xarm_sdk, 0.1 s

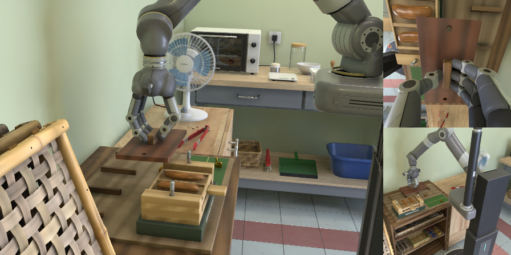R 568 282 180, 0 0 -100, 100 9 0, 14, tips 0 -20 174, 30 18 177, 0 18 177, -30 18 177. Base. Camera 185 1345 545, 24 -92 -30, -96 -26 3
arm.set_servo_cartesian([567.8, 282.0, 179.8, 179.8, 0.1, 94.9])
arm.set_gripper_position(79)
arm.move_thumb(0.0, -19.7, 174.4)
arm.move_index(30.3, 17.5, 177.3)
arm.move_middle(0.0, 17.7, 177.0)
arm.move_ring(-30.3, 17.5, 177.3)
base.move(0.0, 0.0, 0.0)

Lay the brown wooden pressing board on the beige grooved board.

arm.set_servo_cartesian([525.1, 322.7, 193.6, 180.2, 0.1, 94.9])
arm.set_gripper_position(1)
arm.move_thumb(0.0, 3.7, 163.5)
arm.move_index(30.3, 4.4, 172.4)
arm.move_middle(0.0, 6.0, 172.6)
arm.move_ring(-30.3, 4.3, 172.4)
